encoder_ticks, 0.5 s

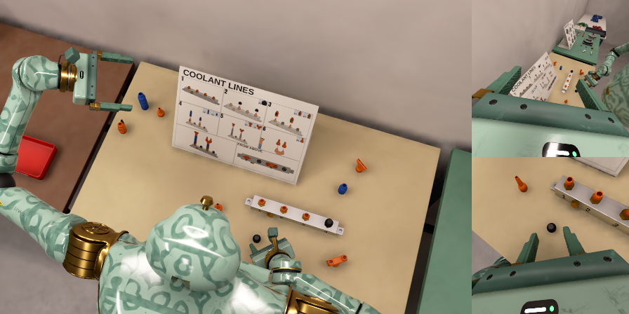R joints 15 46 -73 131 20 -67 -123, 269 -81 68, 44 43 -79, 70 -71 1, 49. L joints 36 73 -3 104 -74 86 -75, 432 317 513, 36 -86 -35, -93 -34 -13, 110. Torso joints 434. Base. Camera -109 -152 1663, 36 13 -93, 32 -95 -1
2220,2573,1222,3534,2270,1284,646,49,2455,2877,2019,3231,1208,3021,1190,110,434,0,0,2048

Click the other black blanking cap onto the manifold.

2228,2553,1217,3491,2263,1312,636,49,2456,2877,2019,3230,1208,3021,1189,110,434,0,0,2048
